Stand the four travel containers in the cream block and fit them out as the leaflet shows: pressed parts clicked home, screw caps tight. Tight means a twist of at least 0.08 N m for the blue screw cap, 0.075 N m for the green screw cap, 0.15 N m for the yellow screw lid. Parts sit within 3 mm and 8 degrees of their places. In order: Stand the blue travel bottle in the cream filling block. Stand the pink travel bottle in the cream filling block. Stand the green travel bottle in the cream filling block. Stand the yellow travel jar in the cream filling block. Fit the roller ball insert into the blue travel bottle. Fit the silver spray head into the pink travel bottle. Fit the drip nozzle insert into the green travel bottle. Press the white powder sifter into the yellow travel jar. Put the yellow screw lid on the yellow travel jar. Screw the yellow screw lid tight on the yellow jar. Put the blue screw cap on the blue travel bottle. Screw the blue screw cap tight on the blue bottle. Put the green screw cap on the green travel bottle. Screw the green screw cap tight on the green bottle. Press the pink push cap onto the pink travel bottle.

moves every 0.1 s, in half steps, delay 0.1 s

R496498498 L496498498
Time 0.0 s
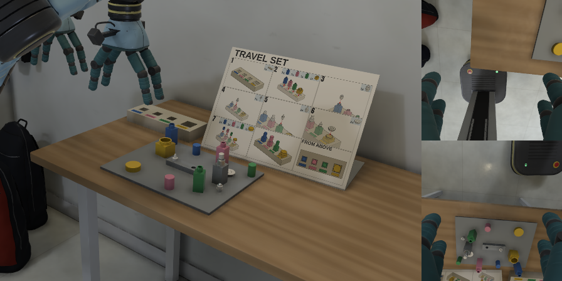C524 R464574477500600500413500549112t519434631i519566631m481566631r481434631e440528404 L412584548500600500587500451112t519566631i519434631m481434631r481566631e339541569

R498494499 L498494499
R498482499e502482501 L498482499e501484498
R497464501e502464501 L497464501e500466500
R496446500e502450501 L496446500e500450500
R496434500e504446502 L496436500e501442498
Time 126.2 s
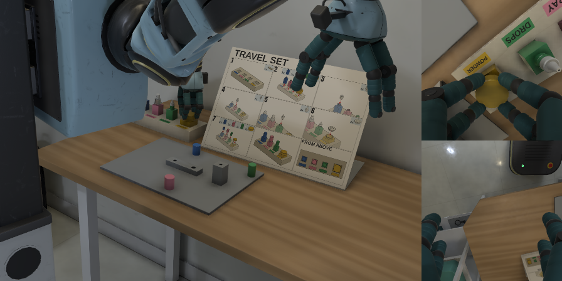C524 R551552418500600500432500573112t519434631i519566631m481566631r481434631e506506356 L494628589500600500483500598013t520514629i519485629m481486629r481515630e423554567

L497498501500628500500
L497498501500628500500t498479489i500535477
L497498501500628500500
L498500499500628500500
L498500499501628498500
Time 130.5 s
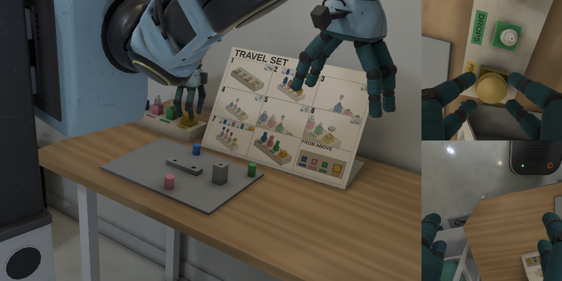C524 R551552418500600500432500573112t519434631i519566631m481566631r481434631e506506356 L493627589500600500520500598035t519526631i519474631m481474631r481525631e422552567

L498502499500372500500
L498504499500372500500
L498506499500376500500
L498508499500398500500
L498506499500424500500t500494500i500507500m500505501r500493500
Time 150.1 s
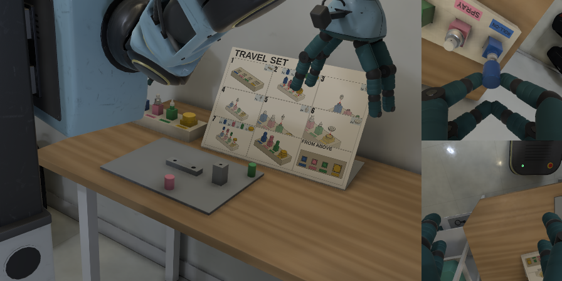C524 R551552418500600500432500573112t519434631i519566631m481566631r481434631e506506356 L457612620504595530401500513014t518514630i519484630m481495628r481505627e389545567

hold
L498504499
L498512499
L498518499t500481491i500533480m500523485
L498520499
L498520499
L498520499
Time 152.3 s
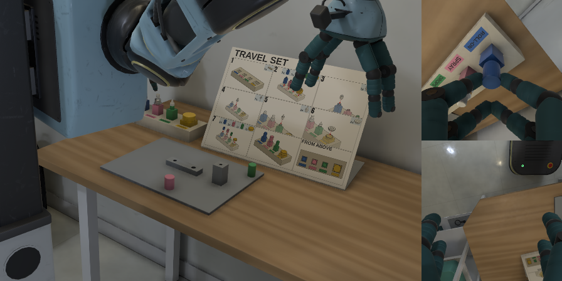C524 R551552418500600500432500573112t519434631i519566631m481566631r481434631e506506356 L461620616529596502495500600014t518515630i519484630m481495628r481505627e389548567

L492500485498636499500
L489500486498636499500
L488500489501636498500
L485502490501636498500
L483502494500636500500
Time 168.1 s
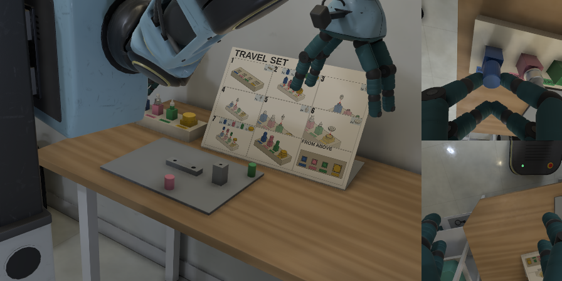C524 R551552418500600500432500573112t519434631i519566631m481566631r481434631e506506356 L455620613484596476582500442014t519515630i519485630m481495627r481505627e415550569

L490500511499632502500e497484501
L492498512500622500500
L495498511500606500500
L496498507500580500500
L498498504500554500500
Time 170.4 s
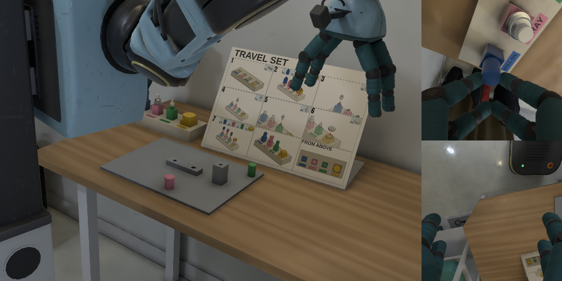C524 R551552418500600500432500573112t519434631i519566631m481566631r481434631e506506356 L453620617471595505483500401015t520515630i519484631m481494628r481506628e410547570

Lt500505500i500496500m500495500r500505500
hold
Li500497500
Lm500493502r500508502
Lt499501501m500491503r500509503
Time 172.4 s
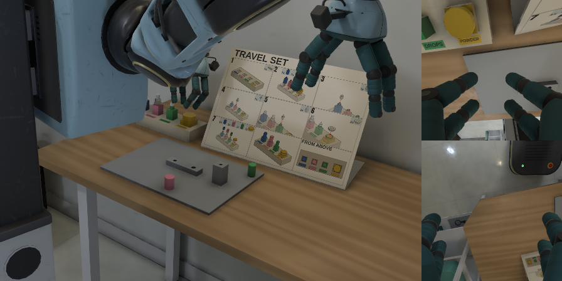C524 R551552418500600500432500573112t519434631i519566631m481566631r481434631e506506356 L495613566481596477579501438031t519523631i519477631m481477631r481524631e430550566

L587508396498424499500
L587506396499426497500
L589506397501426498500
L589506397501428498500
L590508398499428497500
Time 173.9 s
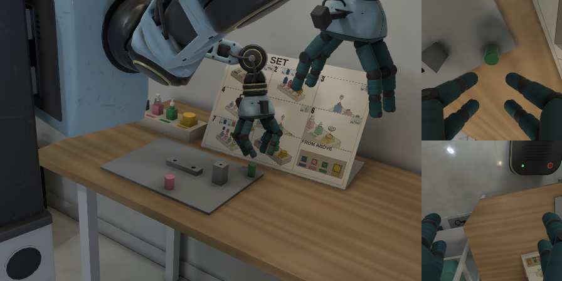C524 R551552418500600500432500573112t519434631i519566631m481566631r481434631e506506356 L538624521512596473591500541031t519523631i519477631m481477631r481524631e456558546

hold
hold
hold
L495498502
hold
hold
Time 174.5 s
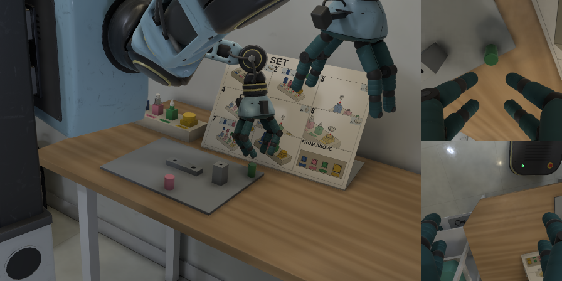C524 R551552418500600500432500573112t519434631i519566631m481566631r481434631e506506356 L538624521512596473591500541031t519523631i519477631m481477631r481524631e456558546

hold
L497510501
L496520503
L496532503
L497536501
L496536500
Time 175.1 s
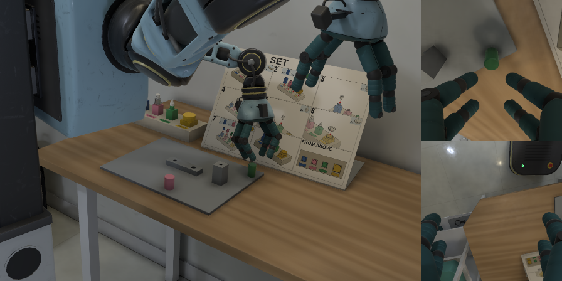C524 R551552418500600500432500573112t519434631i519566631m481566631r481434631e506506356 L537627521512596473591500541031t519523631i519477631m481477631r481524631e456559546

L496532498500500500500
L497526501
L497520501
hold
hold
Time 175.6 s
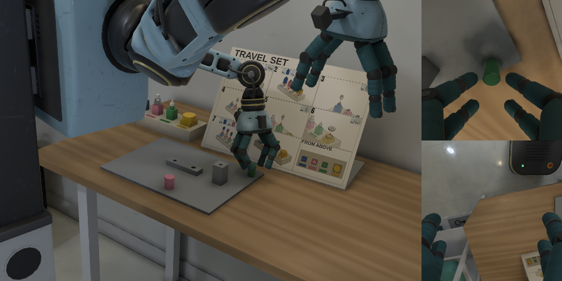C524 R551552418500600500432500573112t519434631i519566631m481566631r481434631e506506356 L537634521512596473591500540031t519523631i519477631m481477631r481524631e457562543

hold
Lt500495500i500506500m500505500r500495500
Lt500496499i500504499m500503499r500496499
Lt500489496i500518494m500517494r500482494
Lt500496500i500505500m500504500r500496500
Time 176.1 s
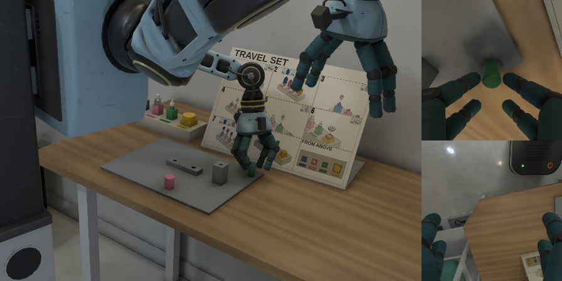C524 R551552418500600500432500573112t519434631i519566631m481566631r481434631e506506356 L537635521512596473591500540023t519519630i519480631m481480630r481520631e457562543

Lr500498501
Lt500504502i500496502m500498503r500501503
Lm500501502r500499502
Li500497500m500503501r500497501
Lt500491497i500513496m500510496r500490496
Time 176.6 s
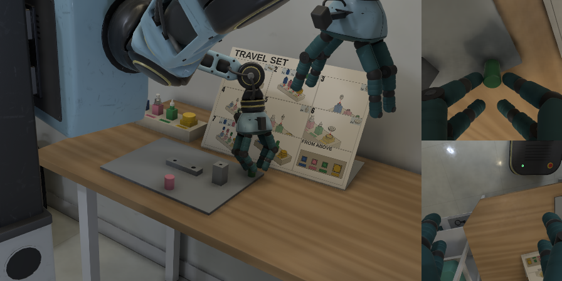C524 R551552418500600500432500573112t519434631i519566631m481566631r481434631e506506356 L537634522512596473591500540023t519520631i519481631m481486631r481514631e457562543

Lt500480492i500529486m500524486r500475486
Lt500496500i500504500m500500501r500501500
Lt500494498i500510496m500507498r500493498
Lt500484493i500525487m500520489r500480489
Lt500474486i500538474m500534475r500466475
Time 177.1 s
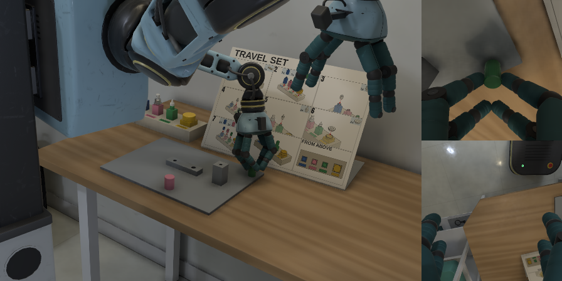C524 R551552418500600500432500573112t519434631i519566631m481566631r481434631e506506356 L537634521512596473591500540014t519516630i519485630m481494629r481505628e457562543

hold
L498494499i500538473r500468475
L498488499
L498478499
L496470500
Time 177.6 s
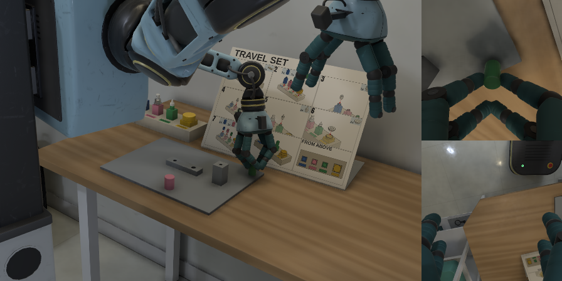C524 R551552418500600500432500573112t519434631i519566631m481566631r481434631e506506356 L537633521512596473591500540013t519515629i519486630m481495628r481504628e457562544

L496468500
L497472501
L497482501
hold
hold
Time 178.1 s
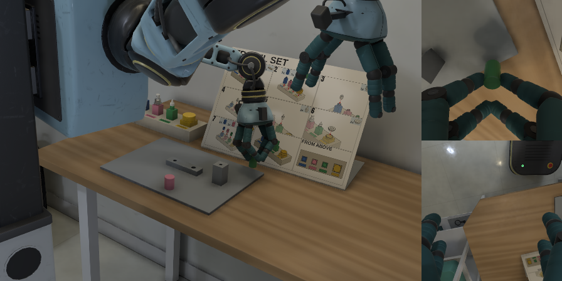C524 R551552418500600500432500573112t519434631i519566631m481566631r481434631e506506356 L537628522512596473591500540013t519515629i519486630m481495628r481504628e456559546

L498498499
hold
L497498501
L489494512500498500500
L476490528500492500500
L459480558500470500500
L444472584500446500500
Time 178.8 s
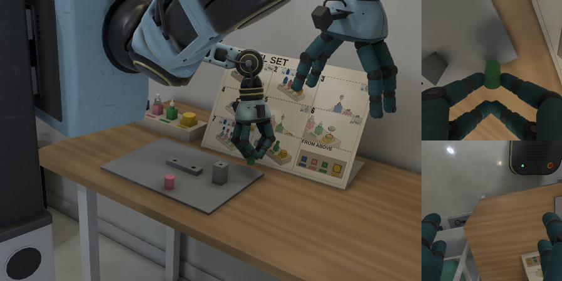C524 R551552418500600500432500573112t519434631i519566631m481566631r481434631e506506356 L534627526513596474589500546013t519515629i519486630m481495628r481504628e452559550

L436466602500424500500
L434464608499414502500
L435466606499410502500
L436468604499408502500
L434468603500406500500
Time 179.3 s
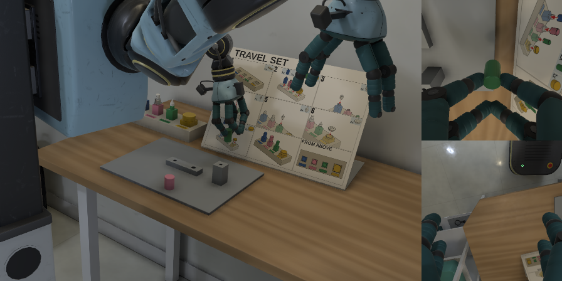C524 R551552418500600500432500573112t519434631i519566631m481566631r481434631e506506356 L521620548526596487546500589013t519515629i519486630m481495628r481504628e431555564

L434468603500404500500
L435468601500404500500
L435468601500406500500
L433470600500406500500
L430470601499406502500
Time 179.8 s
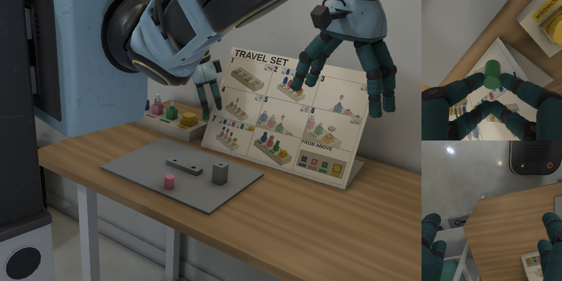C524 R551552418500600500432500573112t519434631i519566631m481566631r481434631e506506356 L506613570529595507476500597013t519515629i519486630m481495628r481504628e414550569

L428470600499408502500
L426470601500410500500e459476506
L423474602500414500500
L424480600502418501500
L432494589502430501500
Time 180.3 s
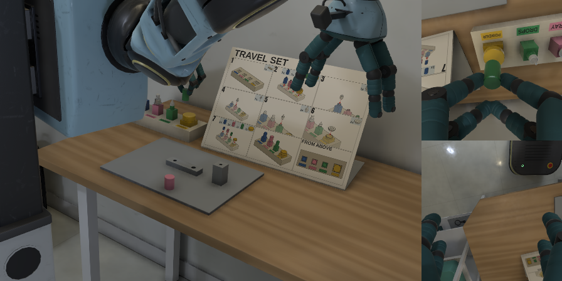C524 R551552418500600500432500573112t519434631i519566631m481566631r481434631e506506356 L490607592519596523421501561013t519515629i519486630m481495628r481504628e404546570

L443506572502446501500
L463516546500466500500
L478520525
L491516509500494500500
hold
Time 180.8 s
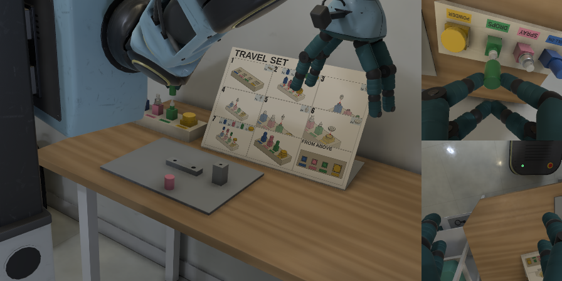C524 R551552418500600500432500573112t519434631i519566631m481566631r481434631e506506356 L482609603512596526408501539013t519515629i519486630m481495628r481504628e401547569

hold
L498498499502500501500
hold
hold
L499506497
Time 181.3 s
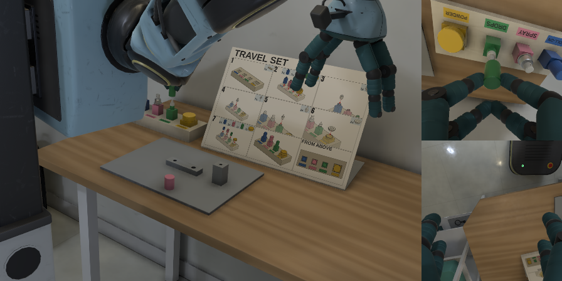C524 R551552418500600500432500573112t519434631i519566631m481566631r481434631e506506356 L482610603511596527408500539013t519515629i519486630m481495628r481504628e402547569

L502514496t500476488i500539472
L499520497
L499522497
L498526499
L498528499
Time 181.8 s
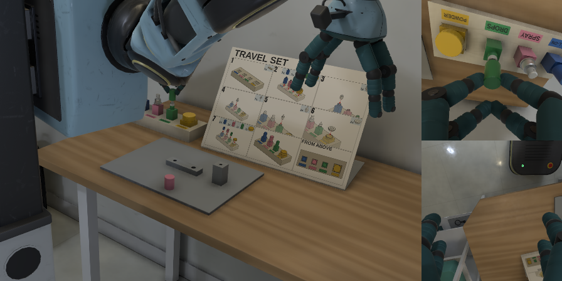C524 R551552418500600500432500573112t519434631i519566631m481566631r481434631e506506356 L482614603511596527408500539013t519515629i519486630m481495628r481504628e402548569

L498526499
L498520499
L498516499
L498512499500502500500
L501506498500518500500
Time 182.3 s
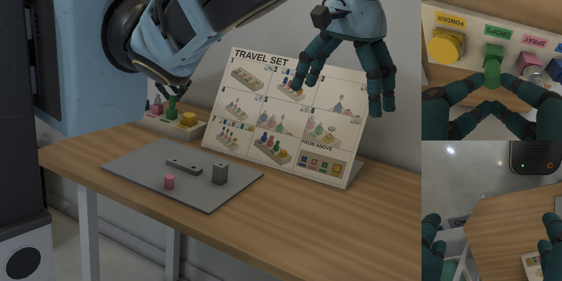C524 R551552418500600500432500573112t519434631i519566631m481566631r481434631e506506356 L482619603511596527408500539013t519515629i519486630m481495628r481504628e403550569

L502502496500538500500
L504502493500572500500
L505502491500600500500
L505502489500620500500
L504502488498628499500
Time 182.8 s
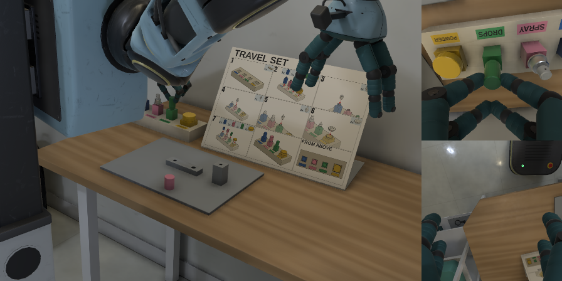C524 R551552418500600500432500573112t519434631i519566631m481566631r481434631e506506356 L483619601522596519434500575013t519515629i519486630m481495628r481504628e400550569

L500502487498630499500e502498501
L498502486499630497500e513500502
L497502485501628498500
L494502486501628498500
L491502487500630500500
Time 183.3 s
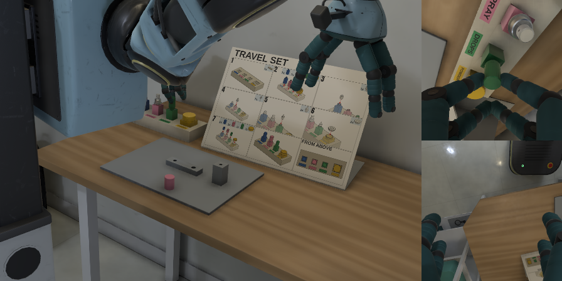C524 R551552418500600500432500573112t519434631i519566631m481566631r481434631e506506356 L484619598528596493523500597013t519515629i519486630m481495628r481504628e401550569

L488502489498630499500
L487502491498630499500
L486502493498628499500
L485502494500628500500
L486502497500630500500
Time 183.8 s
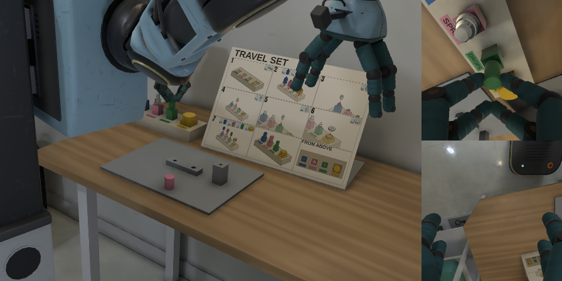C524 R551552418500600500432500573112t519434631i519566631m481566631r481434631e506506356 L481619595510596473593500537013t519515629i519486630m481495628r481504628e412552569

L484502501500630500500
L485500503500630500500
L486500506500628500500
L487502509500628500500
L490500511500630500500
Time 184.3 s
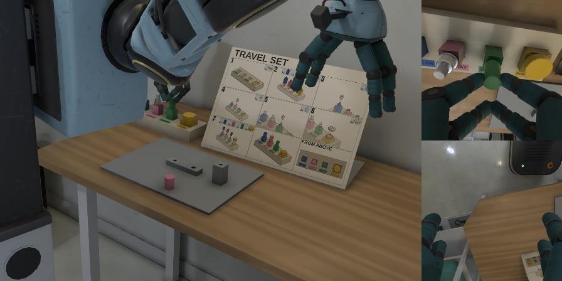C524 R551552418500600500432500573112t519434631i519566631m481566631r481434631e506506356 L478619596484596476583500445013t519515629i519486630m481495628r481504628e424551567

L492500512500630500500
L494502512500630500500
L495500513500628500500
L498500513500628500500
L501502512499624502500
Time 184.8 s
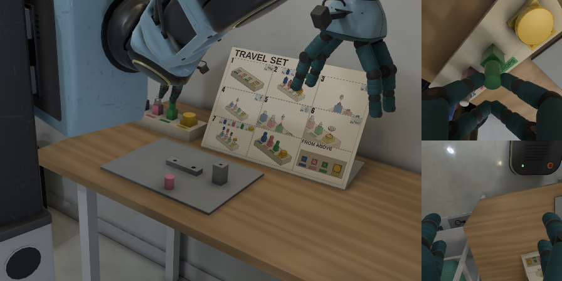C524 R551552418500600500432500573112t519434631i519566631m481566631r481434631e506506356 L476619600471596503492500400013t519515629i519486630m481495628r481504628e424549567

L503500511499602502500
L504500506500576500500t500482492i500531481m500525483r500475483
L501500503500544500500t500494498i500512495m500509495r500491495
Lt500501500i500499500m500499500r500501500
Lt500503500i500497500m500497500r500503500
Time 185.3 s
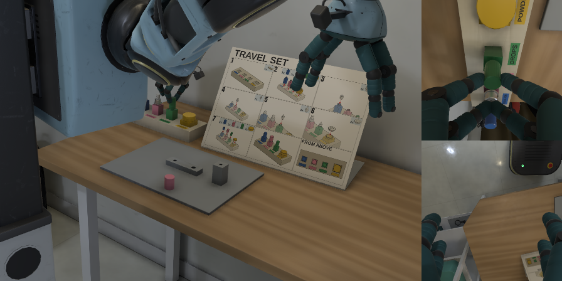C524 R551552418500600500432500573112t519434631i519566631m481566631r481434631e506506356 L477619601476596517442500418014t519516630i519486630m481494628r481505628e420547569

Lt500504500i500496500m500496500r500504500
Li500497500
hold
Lt500499500i500498500m500492501r500509501
Lt500500501i500498501m500491502r500510502
Lm500491502r500510502
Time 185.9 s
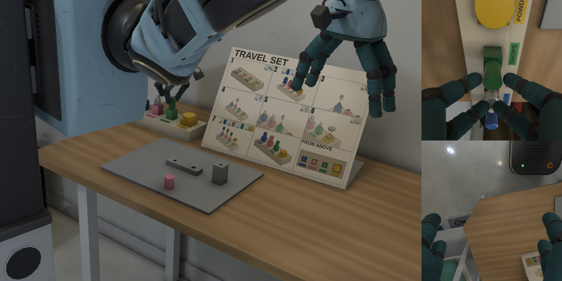C524 R551552418500600500432500573112t519434631i519566631m481566631r481434631e506506356 L477620601476596517442500419023t519520630i519481630m481489629r481510629e420547569

Lt500501501
Li500499500m500496501r500504501
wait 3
L498500499
hold
hold
L497492496500482500500
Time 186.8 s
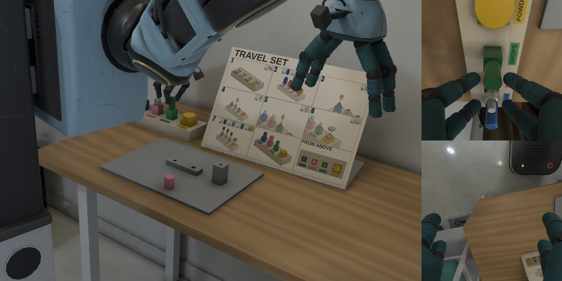C524 R551552418500600500432500573112t519434631i519566631m481566631r481434631e506506356 L477620601476596517442500419025t519521631i519479631m481479631r481520631e420547569

L495486493500460500500
L494480490500426500500
L493480487500400500500e525494495
L496486487500380500500
L497492485502374501500
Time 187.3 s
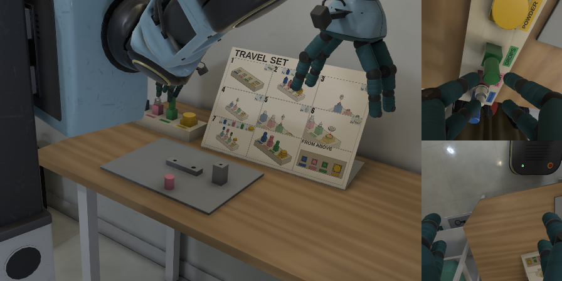C524 R551552418500600500432500573112t519434631i519566631m481566631r481434631e506506356 L476617599471596504484500401025t519521631i519479631m481479631r481521631e424547568

L501496485500372500500
L503498486500374500500
L505498487500374500500
L506500488500374500500
L509498491500372500500
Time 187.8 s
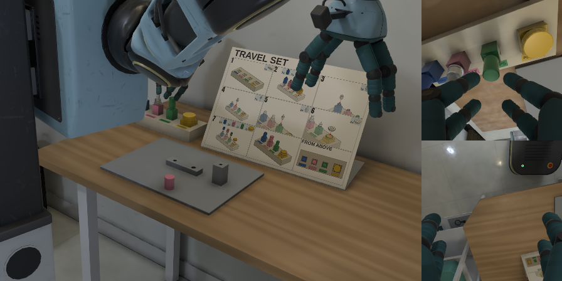C524 R551552418500600500432500573112t519434631i519566631m481566631r481434631e506506356 L477616596478596481565500424025t519521631i519479631m481479631r481521631e425548567

L510498494500372500500
L513498496500372500500
L512500499500372500500
L513500502500372500500
L512498504500372500500
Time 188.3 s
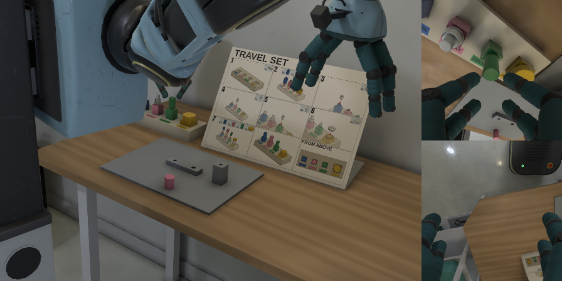C524 R551552418500600500432500573112t519434631i519566631m481566631r481434631e506506356 L481616595505596472598500519025t519521631i519479631m481479631r481521631e414550569

L511498505498372499500
L510498507499374497500
L506498510499372497500
L505498512501372498500
L500500513500372500500e469488500
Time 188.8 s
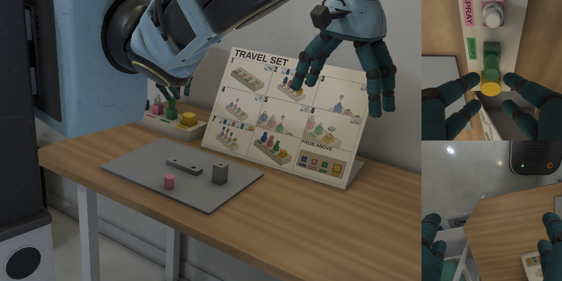C524 R551552418500600500432500573112t519434631i519566631m481566631r481434631e506506356 L484616597526596488541500591025t519521631i519479631m481479631r481521631e401550569

L500500513498372499500e478484500
L497502514498372499500e491492500
L496506512499372497500e502498501
L492510512500372500500
L490512511500376500500
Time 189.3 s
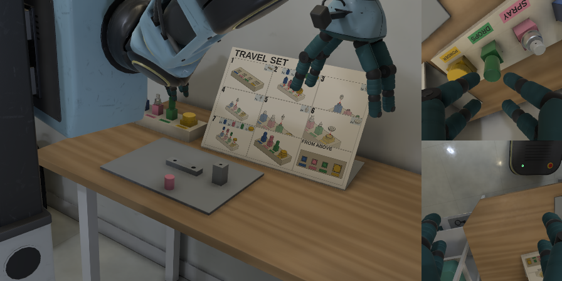C524 R551552418500600500432500573112t519434631i519566631m481566631r481434631e506506356 L483617601525596515448500586025t519521631i519479631m481479631r481521631e399548569

L489512508500398500500
L491510504503424499500t500495500i500504500m500505500r500496500
L493504501502456501500
L496500498500480500500i500504500m500505500r500495500
Lt500495500i500504500m500505500r500496500
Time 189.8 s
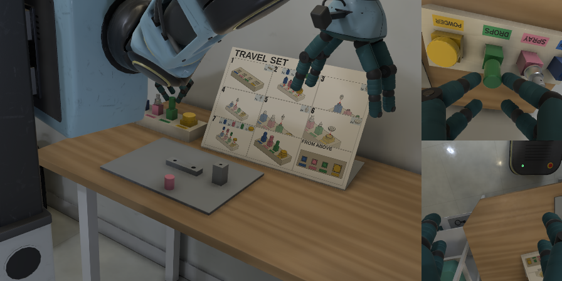C524 R551552418500600500432500573112t519434631i519566631m481566631r481434631e506506356 L482619603512596527409500541020t519517631i519481631m481482631r481518631e403549569

Lt500501500i500499500m500504500r500496500
Lt500495498i500508497m500507497r500493497
Lt500485493i500525489m500522489r500478489
Lt500475487i500537478m500533478r500467479
Lt500473485i500539474m500532477r500468477
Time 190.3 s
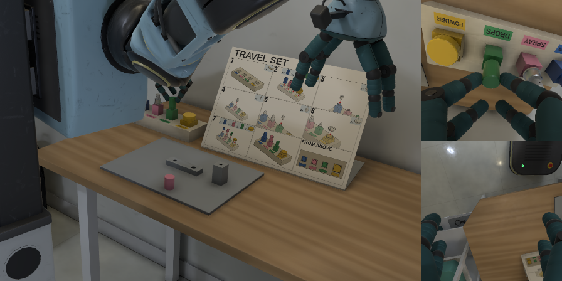C524 R551552418500600500432500573112t519434631i519566631m481566631r481434631e506506356 L482619603511596527408500539014t519515630i519484630m481494627r481506627e403550569

Lt500473485i500539474r500472480
hold
hold
L501500498500518500500
L502500496500540500500
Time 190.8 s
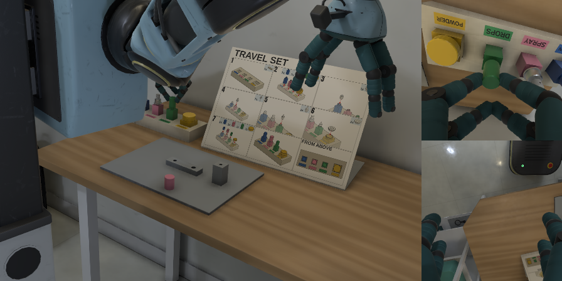C524 R551552418500600500432500573112t519434631i519566631m481566631r481434631e506506356 L482619603512596527408500539013t519514630i519485630m481495627r481505627e403549569

L505500494500574500500
L506500492500600500500
L505500489500618500500
L505500487501626498500
L503498486501628498500
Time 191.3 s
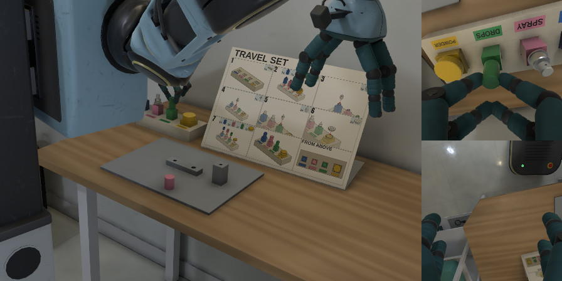C524 R551552418500600500432500573112t519434631i519566631m481566631r481434631e506506356 L484619601525596514449500586013t519513630i519485630m481495627r481505627e399549569

L501498485501628498500e511498501
L498498486500628500500
L494498486500628500500
L492498485500628500500
L491500487501628498500
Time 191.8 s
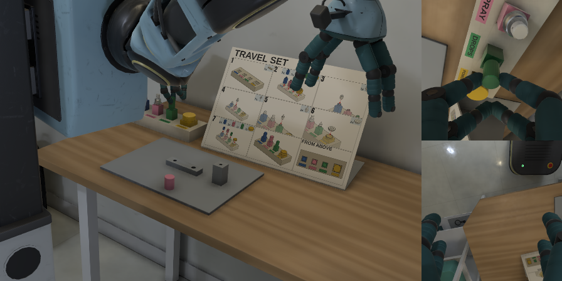C524 R551552418500600500432500573112t519434631i519566631m481566631r481434631e506506356 L484619597526596488542500591013t519513630i519485630m481495627r481505627e404550569

L488500487500630500500
L487498491500630500500
L486498493500628500500
L484498496500628500500
L485498499500628500500
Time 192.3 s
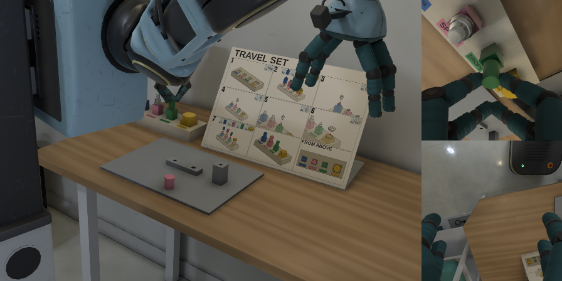C524 R551552418500600500432500573112t519434631i519566631m481566631r481434631e506506356 L481620595505596471598500518013t519513630i519485630m481495627r481505627e417551568

L486498502500628500500
L486500506500628500500
L487498509501628498500
L488498510503628499500i500540473
L490498511503628499500
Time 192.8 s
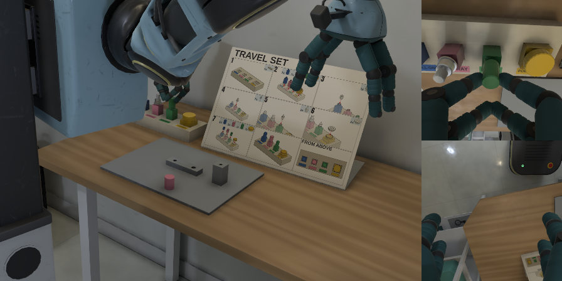C524 R551552418500600500432500573112t519434631i519566631m481566631r481434631e506506356 L477619596479595479571499429013t519513630i519485630m481495627r481505627e426550567

L492498512500628500500
L495500513500628500500
L498500513500628500500
L501500512500624500500
L502498510500602500500
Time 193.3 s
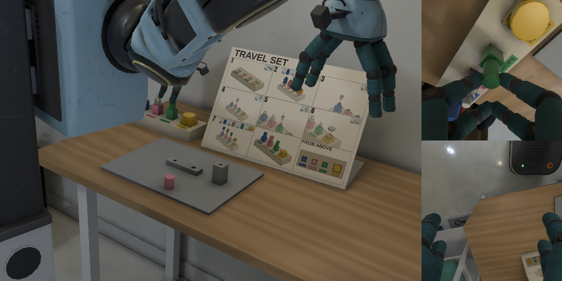C524 R551552418500600500432500573112t519434631i519566631m481566631r481434631e506506356 L476620600471596506482500402013t519513630i519485630m481495627r481505627e422548568

L501498507500576500500t500480491i500532482m500522486r500478486
L501498503500544500500t500493497i500512495m500508496r500492496
Lt500501500i500499500m500499500r500501500
Lt500503500i500497500m500497500r500503500
Lt500504500i500496500m500496500r500504500
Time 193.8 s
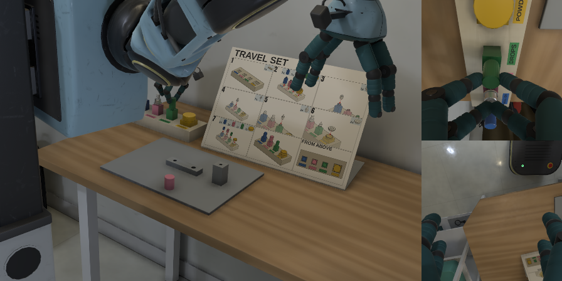C524 R551552418500600500432500573112t519434631i519566631m481566631r481434631e506506356 L477620601476596518442501419016t519515630i519483631m481494627r481507627e419547569

hold
hold
Li500499500m500494501r500505501
Lt500501500m500492502r500508502
Lt500502501m500491503r500509503
